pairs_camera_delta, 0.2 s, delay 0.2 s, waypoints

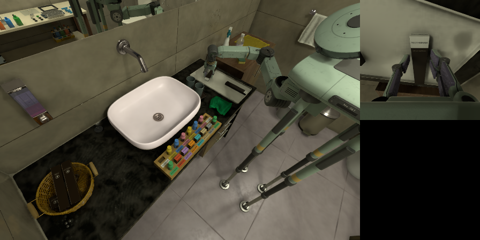R 240 -376 1376, 5 42 91, -88 -41 24, 49. Base. Camera 864, 7 -62 -78

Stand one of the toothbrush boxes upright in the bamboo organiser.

position x=+0 y=+4 z=+5 rotation rx=+0.0 ry=-0.1 rz=+0.0 | base forward=+0 left=+0 turn_left=+0.0
